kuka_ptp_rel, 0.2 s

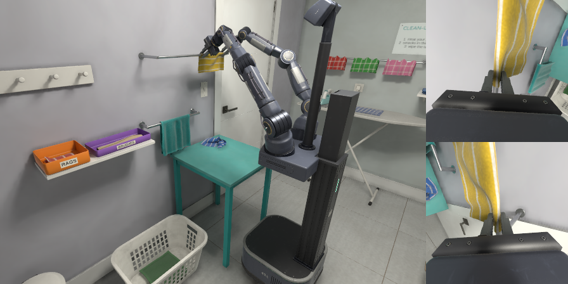R joints -17 41 24 32 -56 66 -68, 712 -121 692, 82 0 -57, 57 0 82, 16. L joints -23 44 22 29 -58 68 -65, 709 74 693, 82 0 -57, -57 0 -82, 16. Torso joints 592. Base. Camera -468 1231 796, 62 -67 -40, -73 -69 1

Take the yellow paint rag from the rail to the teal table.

R: PTP_REL {A1 -0.09, A2 -0.49, A3 -0.02, A4 0.44, A5 0.02, A6 0.16, A7 0.16}
R: GRIP(12.2)
L: PTP_REL {A1 -0.01, A2 -0.64, A3 -0.04, A4 0.92, A5 -0.02, A6 -0.03, A7 0.42}
L: GRIP(12.7)
